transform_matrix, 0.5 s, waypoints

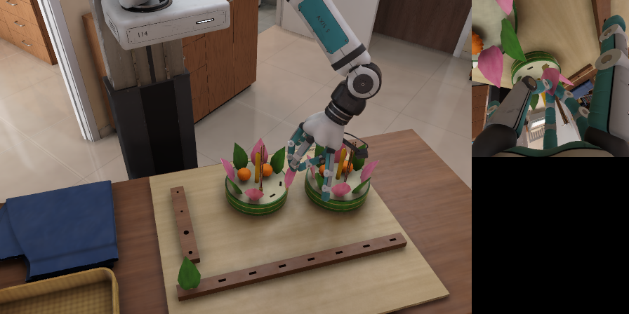R 627 165 158, -11 -49 -87, -28 -82 50, 6, tips 0 -8 145, 105 -34 136, 7 10 147, -7 10 146, -104 -34 137. Base. Camera 1191 -288 818, -67 34 -67, 46 89 -1
matrix: 0.954 -0.277 -0.115 0.627 -0.297 -0.822 -0.486 0.165 0.040 0.498 -0.866 0.158; gripper: 0.006; thumb: 0.000 -0.008 0.145; index: 0.105 -0.034 0.136; middle: 0.007 0.010 0.147; ring: -0.007 0.010 0.146; little: -0.104 -0.034 0.137
base: 0.000 0.000 0.000

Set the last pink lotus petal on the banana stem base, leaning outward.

matrix: 0.855 -0.465 -0.230 0.594 -0.517 -0.724 -0.457 0.178 0.046 0.510 -0.859 0.146; gripper: 0.000; thumb: 0.000 -0.005 0.143; middle: 0.005 0.008 0.145; ring: -0.005 0.007 0.145; little: -0.104 -0.034 0.136
